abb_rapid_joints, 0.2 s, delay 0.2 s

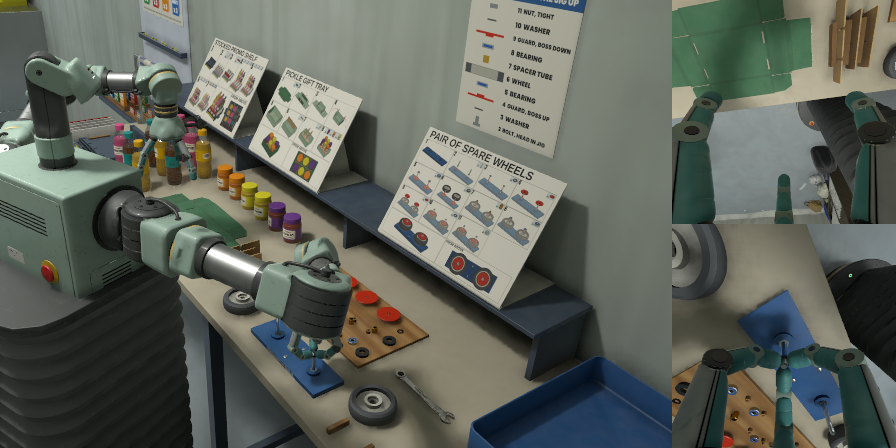R joints 86 95 -107 134 -131 89 96, 261 -434 49, 0 0 -100, -14 99 0, 10, tips 0 -13 133, 11 6 133, -11 6 133. L joints 108 40 -95 104 -113 114 -64, 479 191 250, 0 0 -100, 0 -100 0, 142, tips 0 82 147, 71 -41 147, -71 -41 147. Torso joints 409. Base. Camera -640 -1026 923, 76 46 -46, 54 -84 4
T_ROB_R: MoveAbsJ [86.4,95.3,-107.1,133.5,-130.7,88.9,95.9], vmax, fine, tool0;
T_ROB_R: g_MoveTo 9.7;
T_ROB_R: Set_thumb [0.0,-12.5,132.8];
T_ROB_R: Set_index [11.5,6.3,133.0];
T_ROB_R: Set_middle [-11.3,6.3,132.9];
T_ROB_L: MoveAbsJ [107.7,39.9,-94.6,103.7,-113.1,114.4,-64.0], vmax, fine, tool0;
T_ROB_L: g_MoveTo 142.1;
T_ROB_L: Set_thumb [0.0,82.0,146.6];
T_ROB_L: Set_index [71.1,-41.0,146.5];
T_ROB_L: Set_middle [-71.1,-41.0,146.5];
Set_torso [408.6];
Set_base [0.0,0.0,0.0];

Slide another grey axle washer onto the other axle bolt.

T_ROB_R: MoveAbsJ [85.1,94.6,-108.5,132.9,-131.4,86.2,97.6], vmax, fine, tool0;
T_ROB_R: g_MoveTo 0.0;
T_ROB_R: Set_thumb [0.0,-9.2,130.5];
T_ROB_R: Set_index [6.4,3.4,129.6];
T_ROB_R: Set_middle [-6.3,3.5,129.6];
Set_base [0.1,-0.1,0.0];
